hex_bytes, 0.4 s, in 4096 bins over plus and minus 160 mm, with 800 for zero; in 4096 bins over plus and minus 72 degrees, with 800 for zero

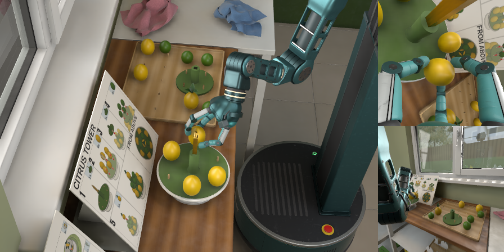R 64 1187 1055, -66 73 -16, -56 -34 75, 46, tips 0 -32 152, 24 14 151, -30 17 152. Base. Camera 1320, 3 74 68, 100 -4 0

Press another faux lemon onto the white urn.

7717B68DC7CF7EB7CCCCA8008DF7666FF7737269047716FD800800800
